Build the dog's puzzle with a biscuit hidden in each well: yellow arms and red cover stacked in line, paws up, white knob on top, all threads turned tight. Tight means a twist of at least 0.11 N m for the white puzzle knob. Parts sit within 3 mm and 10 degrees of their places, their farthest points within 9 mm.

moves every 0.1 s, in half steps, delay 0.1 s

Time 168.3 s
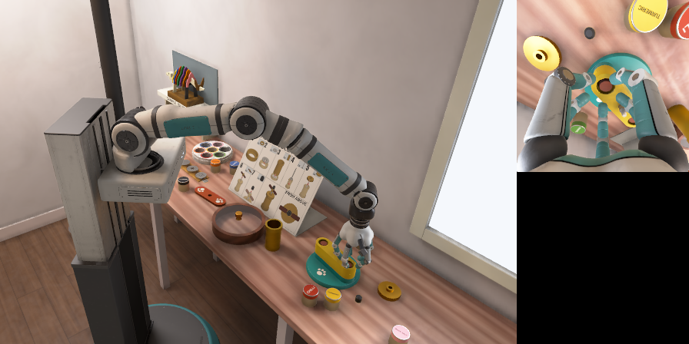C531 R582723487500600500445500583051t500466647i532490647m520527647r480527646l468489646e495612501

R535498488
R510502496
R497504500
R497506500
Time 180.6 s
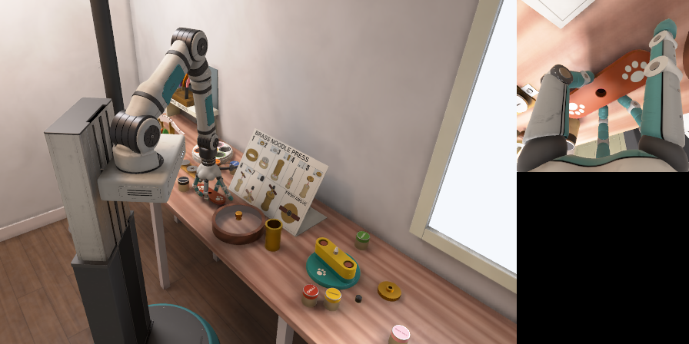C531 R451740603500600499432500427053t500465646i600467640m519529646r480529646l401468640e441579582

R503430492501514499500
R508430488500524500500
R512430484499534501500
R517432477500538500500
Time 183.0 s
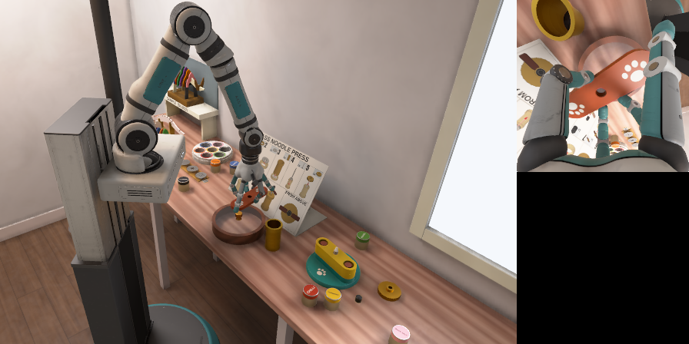C531 R496706547499600500428499569053t500465646i599468640m520528646r480528646l405469643e451552532

R552498450500540500500
R555498453500538500500
R558498453499538499500
R557498456499540499500
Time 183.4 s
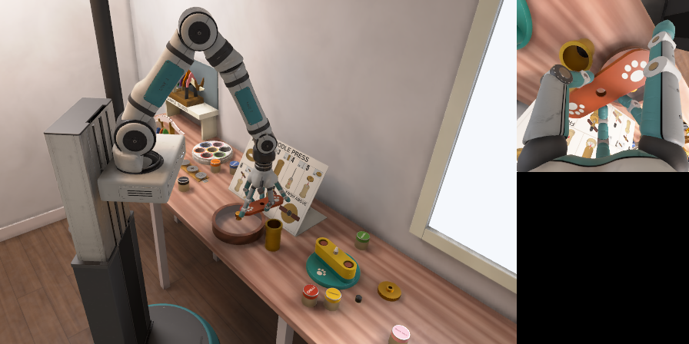C531 R508705537500600501451499587053t500465646i599468640m520528646r480528646l405469643e456555527

R557498456499540499500
R559498458500538500500m496485495r503488496
R559498461500538500500
R560498462499538499500
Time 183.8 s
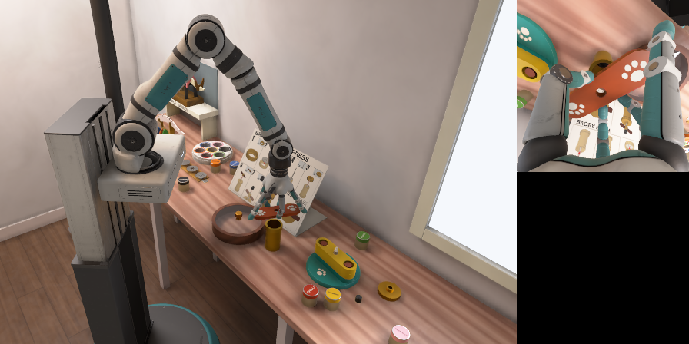C531 R520706528499600500478499598053t500465646i599468640m520528646r480528646l405469643e462558522

R561498464499540499500
R561498464500540500500
R563498465500538500500
R563498465499538499500
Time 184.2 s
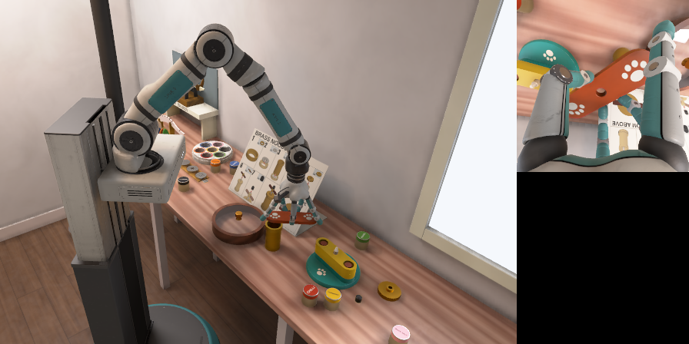C531 R536706520499600500510500599053t500465646i599468640m520528646r480528646l405469643e470565518

R561498464500540497500
R561498464501540499500
R563498465500538500500
R564500466499538499500
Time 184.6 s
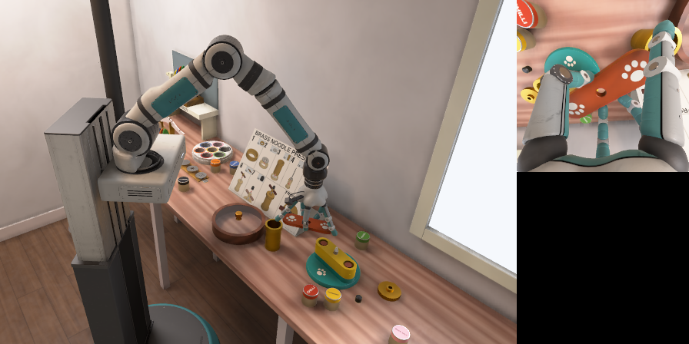C531 R549706513499600500539500592053t500465646i599468640m520528646r480528646l405469643e477572514

R563502465499538499500
R561506464500540497500
R560508465501540499500
R557514468500538500500m497484495r502487496
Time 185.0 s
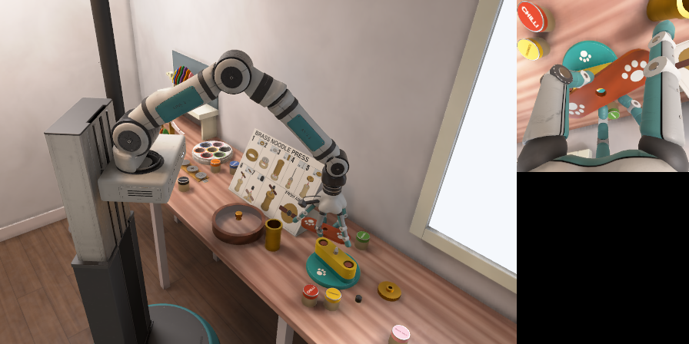C531 R563707505500600500564500577053t500465646i599468640m520528646r480528646l405469643e483581511

R548518473499538499500
R534522480499536499500
R518522490501530499500
R504516496501520499500
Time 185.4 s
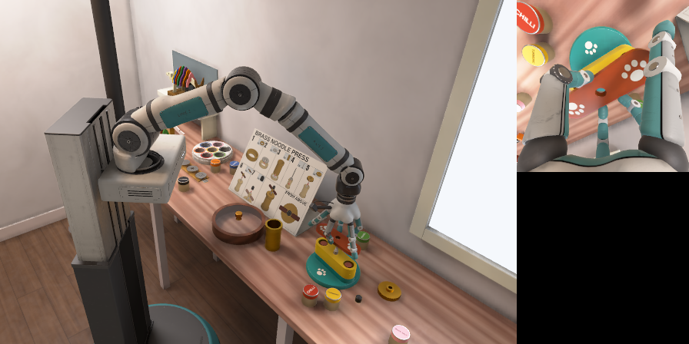C531 R571712501499600500581500558053t500464646i599468640m521527646r480528646l405469643e488590509

R500506497
hold
hold
R497500500
hold
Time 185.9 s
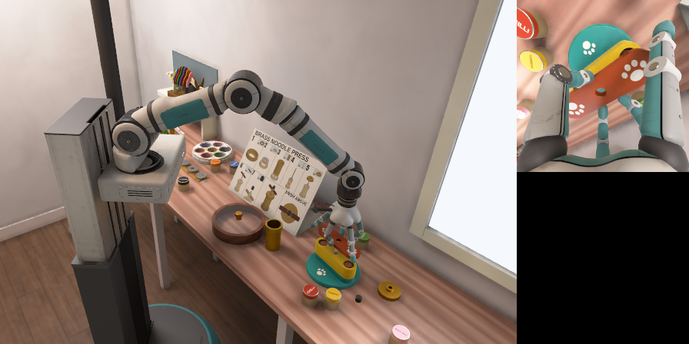C531 R571713501500600500584500555053t500464646i599468640m521527646r480528646l405469643e489591509

hold
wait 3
R496496498
hold
hold
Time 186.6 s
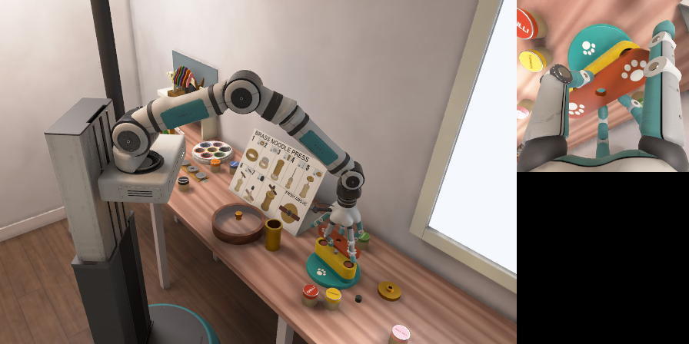C531 R571713501500600500583500555053t500464646i599468640m521527646r480528646l405469643e488591509

Rt500518493r501487497
hold
hold
hold
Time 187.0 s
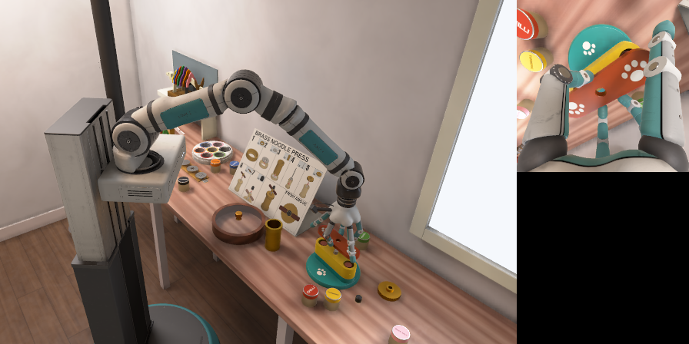C531 R571713501500600500583500555053t500464646i599468640m520527646r480528646l405469643e488591509

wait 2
R497508500
R497518500500502500500
R497526500
R497526500
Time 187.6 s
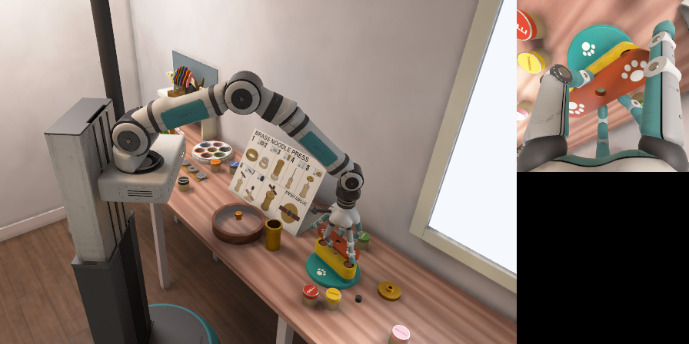C531 R571716501500600500584500554053t500464646i599468640m520527646r480528646l405469643e489593509

R497524500
R499518499
R499514499
R497514500
